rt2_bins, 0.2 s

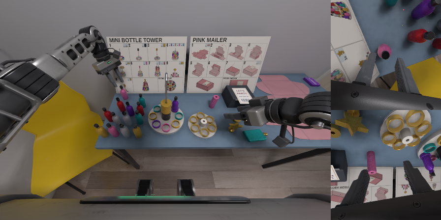R 365 -267 144, 55 28 -79, -45 89 0, 61. L 581 247 118, -14 -22 -97, -84 55 0, 35. Base. Head 0 53. Camera 114 0 489, 61 0 -80, 0 -100 0

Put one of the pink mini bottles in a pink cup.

0 128 128 128 128 128 128 114 128 127 124 128 128 128 175 128 128 128 128 128
